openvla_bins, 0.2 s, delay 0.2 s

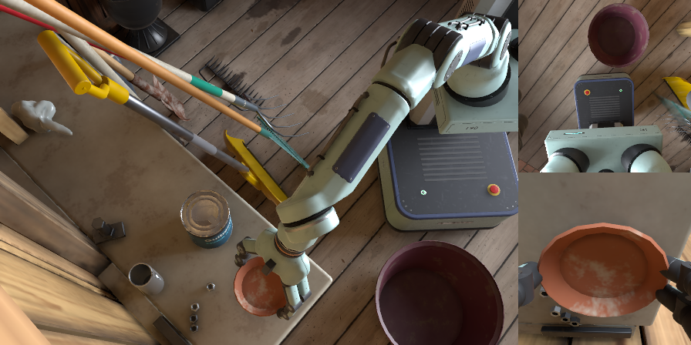R 13 230 991, -23 58 78, 70 65 -28, 109, tips 0 -70 176, 15 59 178, -15 64 178. L 738 20 750, 1 38 92, -100 4 -1, 152, tips 0 92 177, 15 -91 178, -15 -91 178. Camera 1990, -1 -38 -93

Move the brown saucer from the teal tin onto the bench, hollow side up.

129 132 136 128 128 128 158 128 128 128 128 128 128 128 128 128 128 128 128 128 128 128 255 128 128 128 128 128 128 128 128 128
